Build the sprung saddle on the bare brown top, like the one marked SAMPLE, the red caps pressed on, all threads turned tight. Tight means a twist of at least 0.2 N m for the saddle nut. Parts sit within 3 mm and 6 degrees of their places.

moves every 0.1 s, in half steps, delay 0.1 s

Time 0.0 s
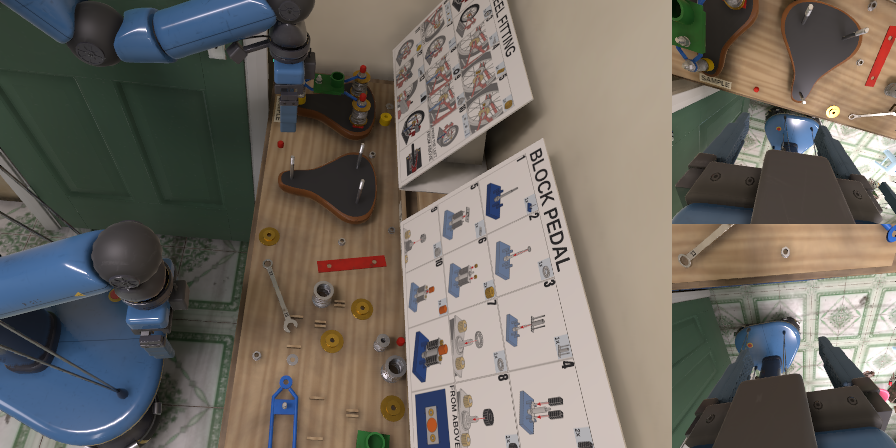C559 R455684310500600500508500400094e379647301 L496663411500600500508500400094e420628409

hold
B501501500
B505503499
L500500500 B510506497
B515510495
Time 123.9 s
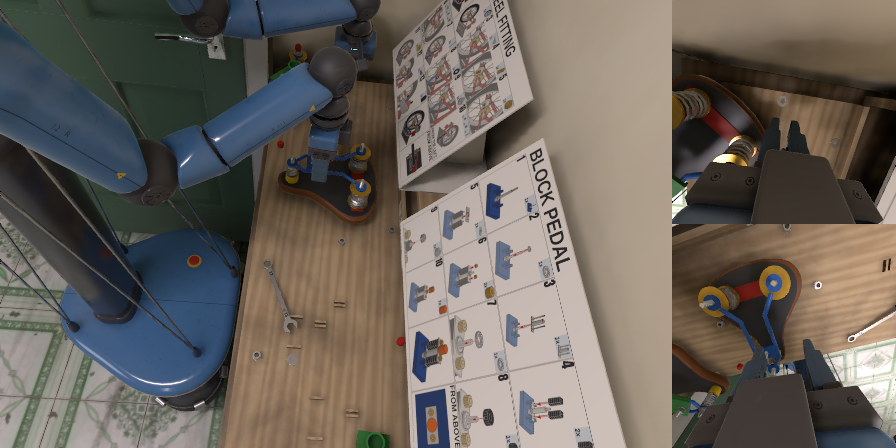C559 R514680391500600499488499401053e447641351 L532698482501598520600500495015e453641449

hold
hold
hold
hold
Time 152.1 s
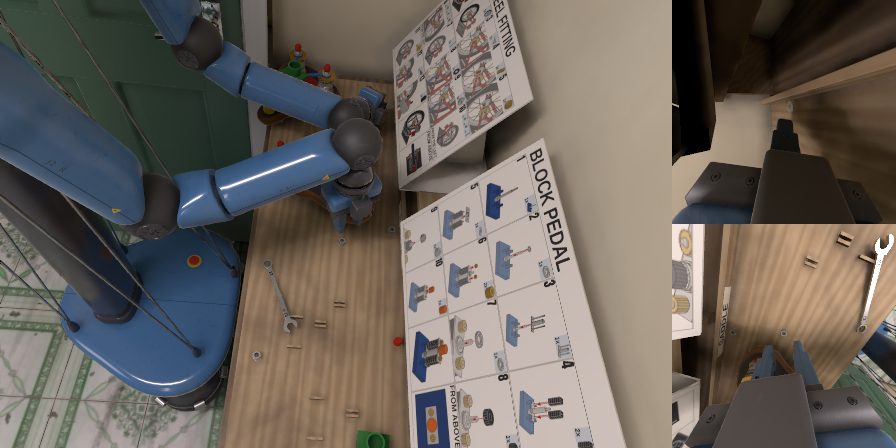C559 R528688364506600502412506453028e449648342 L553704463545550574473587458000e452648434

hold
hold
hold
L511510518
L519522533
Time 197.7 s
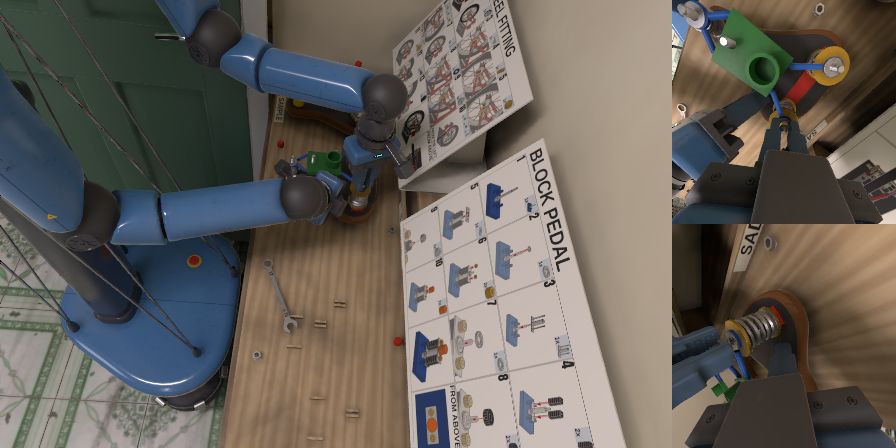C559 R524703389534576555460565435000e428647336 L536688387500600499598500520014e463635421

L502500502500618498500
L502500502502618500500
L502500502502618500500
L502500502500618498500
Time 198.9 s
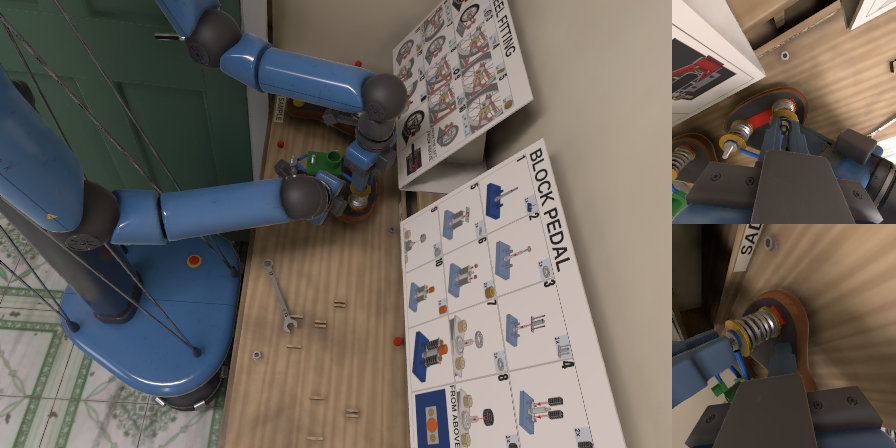C559 R524703389534576555460565435000e428647336 L536688388500600499421500438014e463635421

L502500500500618498500
L502500500500618498500
L502500500500618500500
L502500500500618500500
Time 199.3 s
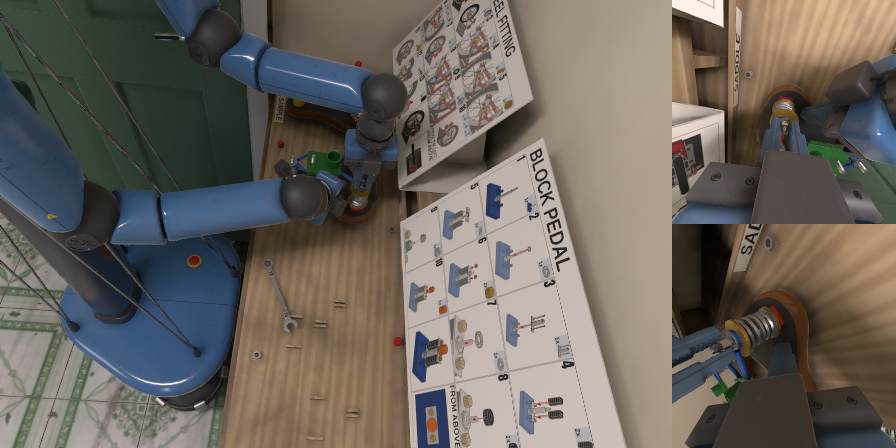C559 R524703389534576555460565435000e428647336 L536688388500600500403500522014e463635421

L502500500500618498500
L502500500500618498500
L502500500500618498500
L500500500500618498500
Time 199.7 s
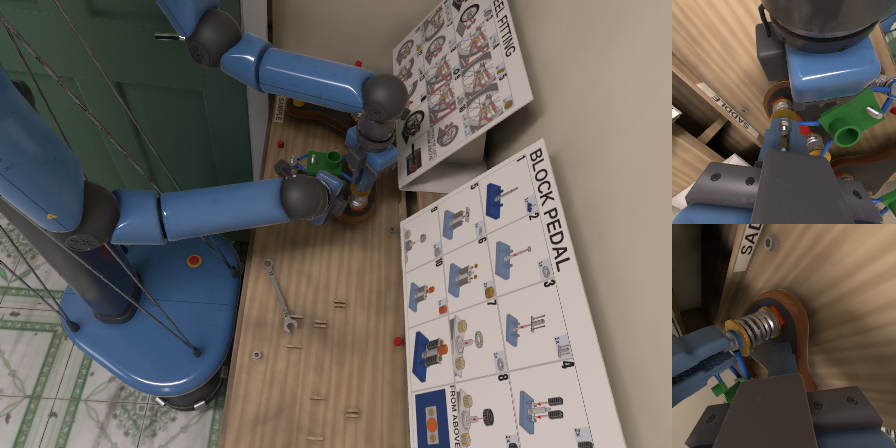C559 R524703389534576555460565435000e428647336 L536688388500600500456500590014e463635421

L500500500500610498510
L500500500500568500504
L500500500500524500500
L500500500500504500500
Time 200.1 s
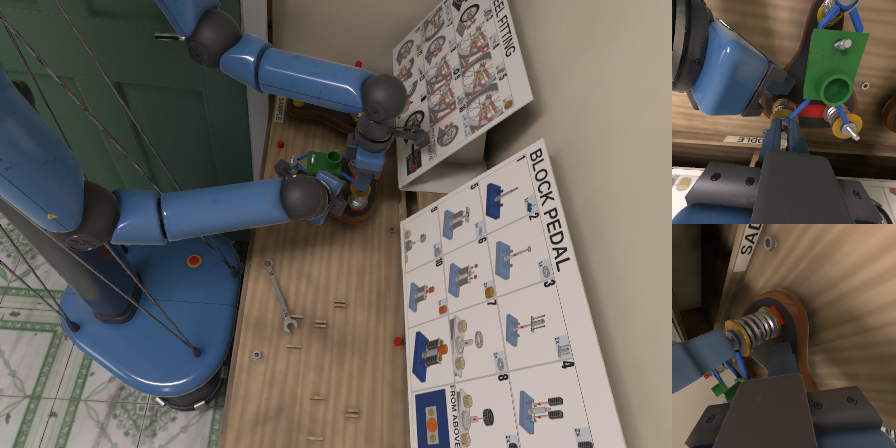C559 R524703389534576555460565435000e428647336 L536688387500600500518500598014e463635421

hold
hold
hold
hold
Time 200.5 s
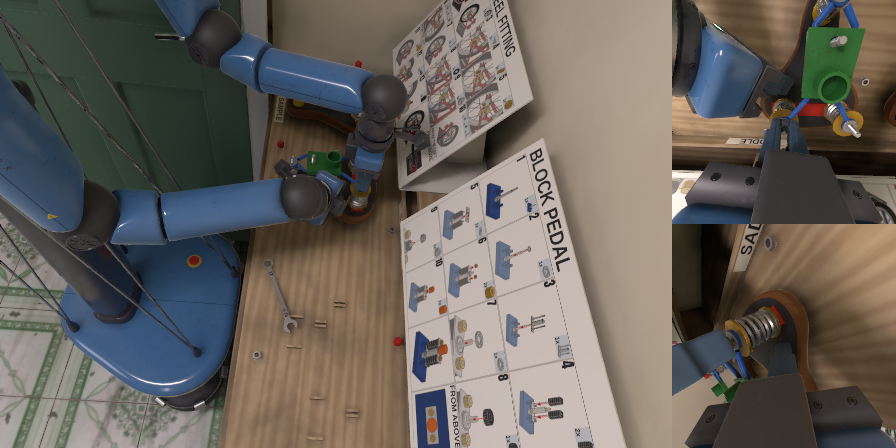C559 R524703389534576555460565435000e428647336 L536688387500600500519500598018e463635421

hold
hold
L502500502500450500500
L502500502500402500500
L502500500500384500500
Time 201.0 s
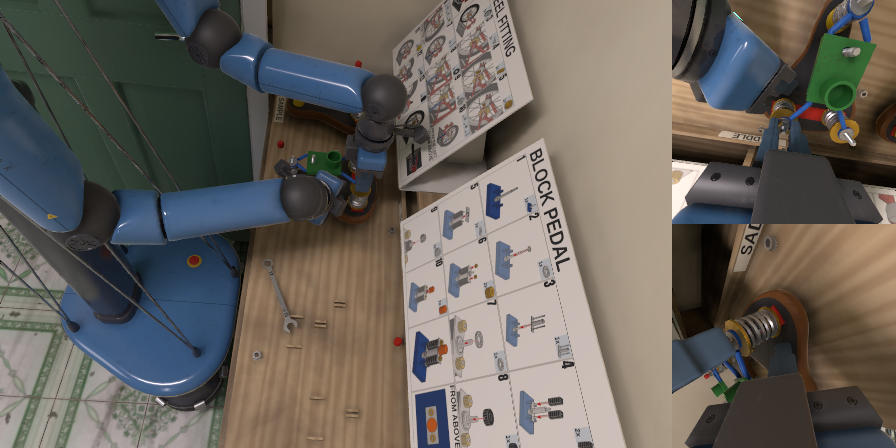C559 R524703389534576555460565435000e428647336 L536688388501600500483500598018e463635421

L500500500498382500500
L500500500498382500500
L500500500500382502500
L502500500500382502500
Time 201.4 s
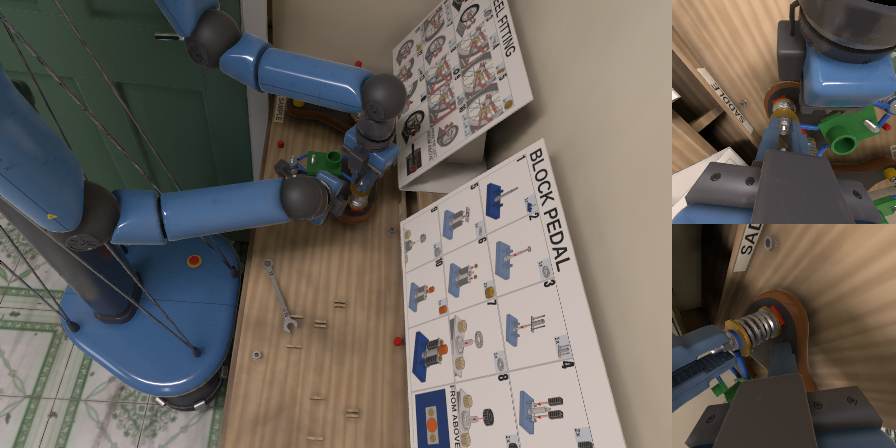C559 R524703389534576555460565435000e428647336 L536688388500600500413501548018e463635421

L500500500500382500500
L500500500500382500500
L500500500500382500500
L502500500498382500500
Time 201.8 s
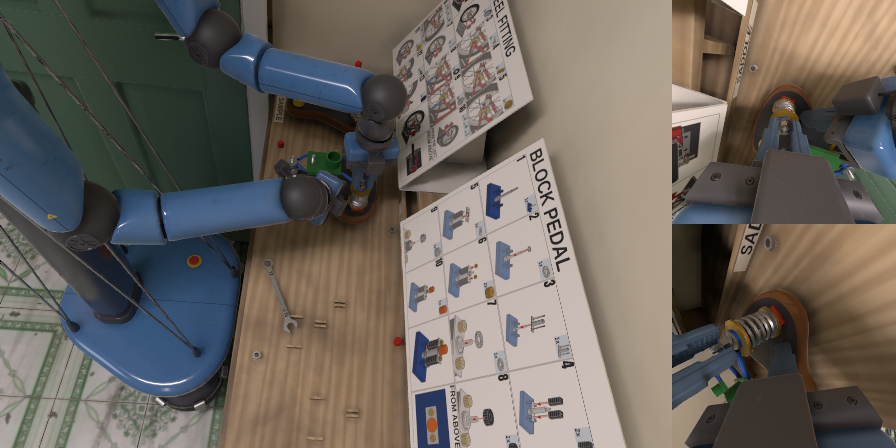C559 R524703389534576555460565435000e428647336 L536688388501600500407500462018e463635421

L500502500498382500500
L500500500500382502500
L500500500500382502500
L502500500500382500500
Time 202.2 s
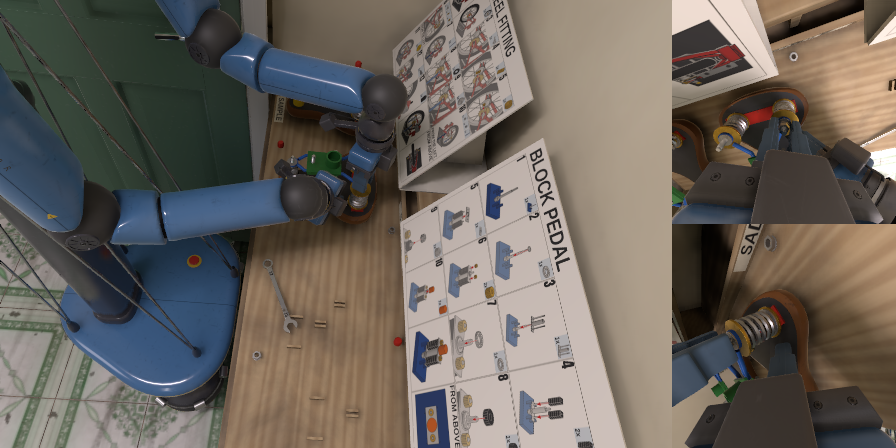C559 R524703389534576555460565435000e428647336 L536688388500600500471500404018e463635421

L500500500500382500500
L500500500498382500500
L500500500498382500500
L502500500500382500500
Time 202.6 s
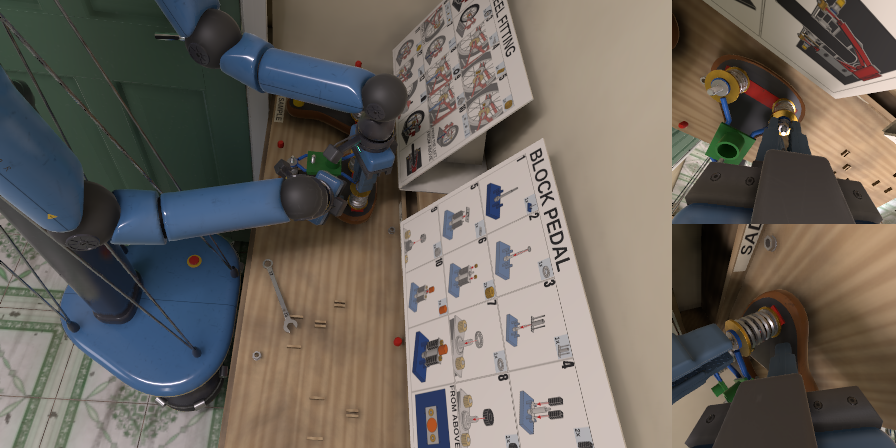C559 R524703389534576555460565435000e428647336 L536688388500600499557499418018e463635421

L502500500500382500500
L500500500500382500500
L500500500498382500500
L500500500498382500500
